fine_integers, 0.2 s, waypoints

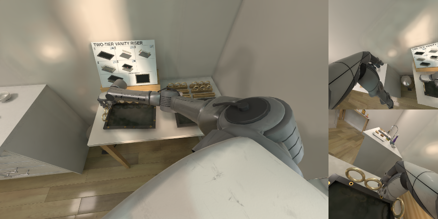R 784 -47 957, 10 12 -99, 69 71 16, 2, tips 17 38 134, 25 57 135, 7 56 135, -11 51 131. L 667 133 1705, 0 0 -100, -100 0 0, 104, tips 9 10 133, 25 -112 135, 7 -113 135, -11 -113 131. Base. Head -38 52. Camera 117 -45 1622, 48 -37 -79, -61 -79 0
78444,-4720,95656,11621,28635,2352,166,1654,3840,13421,2450,5657,13510,694,5595,13533,-1104,5135,13138,66677,13330,170531,22216,-22195,-43,10370,876,997,13307,2488,-11246,13484,650,-11256,13531,-1133,-11329,13127,0,0,0,-6571,9149

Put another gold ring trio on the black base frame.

78474,-4715,95564,11538,28487,2326,0,1457,5108,12975,2342,5082,13350,636,5001,13224,-1105,5171,13135,66699,13346,170517,22223,-22201,-40,10370,876,997,13307,2488,-11246,13484,650,-11256,13531,-1133,-11329,13127,1,-1,0,-6567,9144
